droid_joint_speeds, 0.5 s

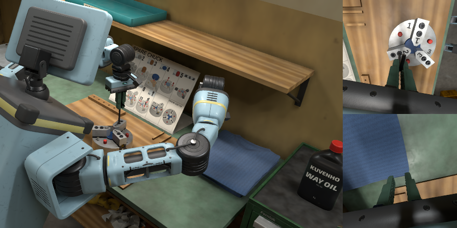R joints 131 42 -83 73 -87 106 -58, 600 -322 162, 0 -1 -100, -100 0 0, 22. L joints 141 12 -87 88 110 -98 -25, 476 0 193, 0 0 -100, -98 21 0, 6. Torso joints 354. Base. Camera -377 -901 893, 69 52 -50, 65 -75 11

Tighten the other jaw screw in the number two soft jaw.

[-0.01, 0.00, 0.00, 0.00, 0.00, 0.00, 0.00, 0.80, 0.18, 0.00, -0.26, -0.02, 0.18, 0.19, 2.14, 1.00, 0.002, 0.000, 0.000, 0.000]
